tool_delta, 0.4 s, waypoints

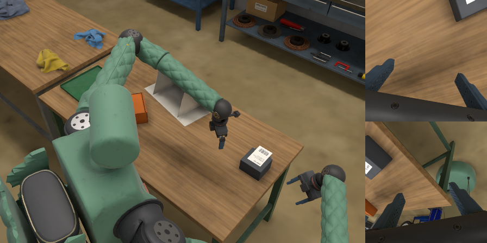R 486 1295 854, -47 86 20, 32 38 -87, 80. L 178 1261 1143, 1 99 14, 19 14 -97, 110. Base. Camera 2251, 1 71 70, 100 -1 0

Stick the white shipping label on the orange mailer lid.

R500500500500500500500 L500500500500500500500 B511431475
